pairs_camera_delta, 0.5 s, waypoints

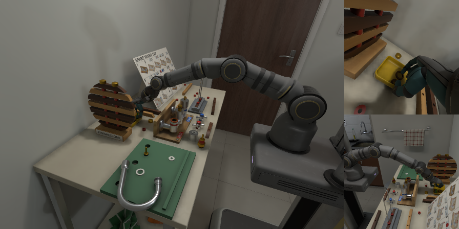R -184 13 900, -16 93 32, -88 -28 38, 12, tips 14 21 91, 15 55 92, 5 37 57. Base. Camera 493, 6 -87 -49

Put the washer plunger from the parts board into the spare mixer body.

position x=+59 y=-16 z=-80 rotation rx=+3.1 ry=+0.6 rz=-1.8 grip=-1 thumb thumb_x=+0 thumb_y=+1 thumb_z=+0 index index_x=+0 index_y=+0 index_z=+0 middle middle_x=+0 middle_y=+0 middle_z=+4 | base forward=+0 left=+0 turn_left=+0.0
